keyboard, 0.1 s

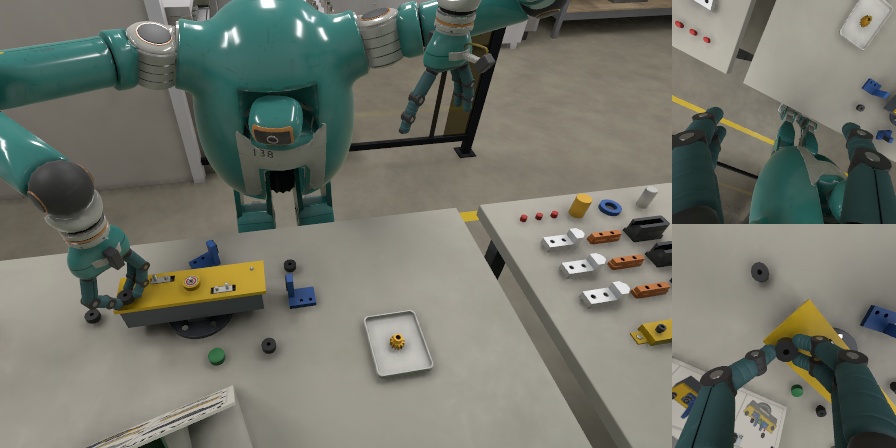R -347 595 424, 1 100 0, 49 0 87, 16, tips 0 -16 145, 12 17 146, -12 16 146. L 188 395 689, 0 100 -1, -81 -1 -59, 126, tips 0 75 145, 12 -74 147, -12 -74 147. Base. Camera 1548, 1 70 71, 100 -2 0

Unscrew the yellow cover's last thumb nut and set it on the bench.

R> q12 x15 thumb 0 -1 0
